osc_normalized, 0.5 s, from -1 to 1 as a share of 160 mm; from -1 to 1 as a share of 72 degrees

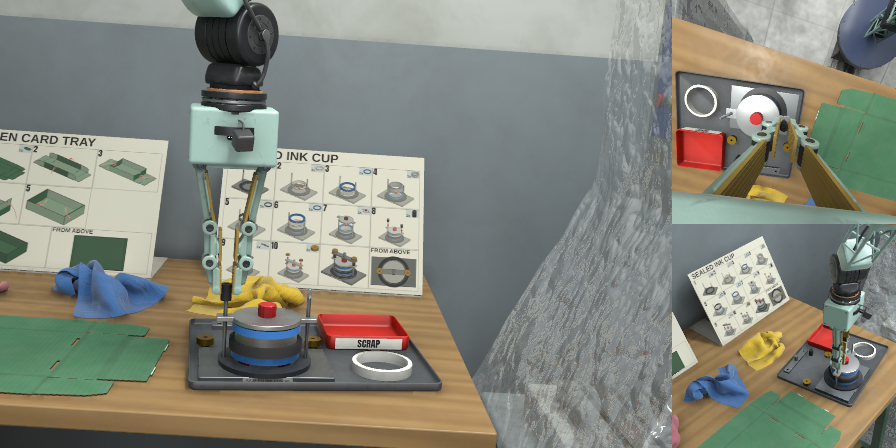R 641 -473 142, 0 -1 -100, -15 99 0, 15. Camera -554 -596 451, 98 -2 -18, -1 -100 7

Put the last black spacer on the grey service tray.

[0.212, 0.065, 0.257, 0.000, 0.000, 0.000, 0.90]
